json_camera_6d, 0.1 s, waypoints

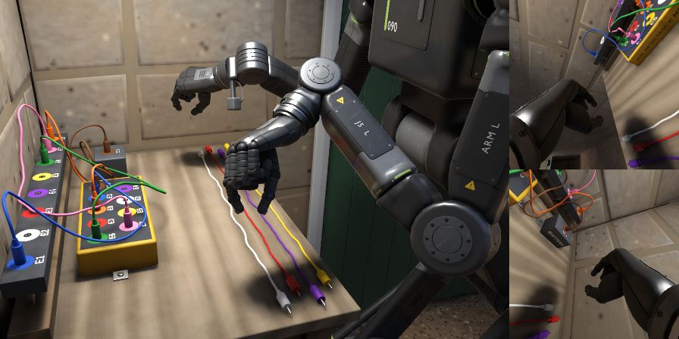R -164 -148 1088, -30 48 83, -95 -26 -20, 11, tips 15 28 124, 15 65 125, 6 44 74, -10 40 66, -22 39 59. L -6 53 668, -4 99 -13, 92 8 39, 11, tips 15 -28 124, 15 -65 125, 6 -43 75, -10 -40 66, -21 -39 59. Base. Camera 460, 2 -91 -41
{"right": {"position": [-0.164, -0.148, 1.088], "rotation": [-0.119, 0.841, -0.528, -0.945, -0.258, -0.199], "gripper": 0.011, "thumb": [0.015, 0.028, 0.124], "index": [0.015, 0.065, 0.125], "middle": [0.006, 0.044, 0.074], "ring": [-0.010, 0.040, 0.066], "little": [-0.022, 0.039, 0.059]}, "left": {"position": [-0.006, 0.053, 0.668], "rotation": [-0.393, 0.101, 0.914, 0.919, 0.081, 0.386], "gripper": 0.011, "thumb": [0.015, -0.028, 0.124], "index": [0.015, -0.065, 0.125], "middle": [0.006, -0.043, 0.075], "ring": [-0.010, -0.040, 0.066], "little": [-0.021, -0.039, 0.059]}, "base": [0.000, 0.000, 0.000]}

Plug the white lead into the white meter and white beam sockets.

{"right": {"position": [-0.146, -0.096, 1.144], "rotation": [0.137, 0.950, -0.280, -0.960, 0.058, -0.274], "gripper": 0.012, "thumb": [0.016, 0.027, 0.124], "index": [0.016, 0.065, 0.125], "middle": [0.006, 0.043, 0.073], "ring": [-0.010, 0.040, 0.066], "little": [-0.021, 0.039, 0.059]}, "left": {"position": [0.023, 0.129, 0.669], "rotation": [-0.246, 0.432, 0.868, 0.946, -0.091, 0.313], "gripper": 0.012, "thumb": [0.015, -0.028, 0.124], "index": [0.015, -0.065, 0.125], "middle": [0.006, -0.043, 0.074], "ring": [-0.010, -0.040, 0.066], "little": [-0.021, -0.039, 0.059]}, "base": [-0.001, 0.000, 0.000]}
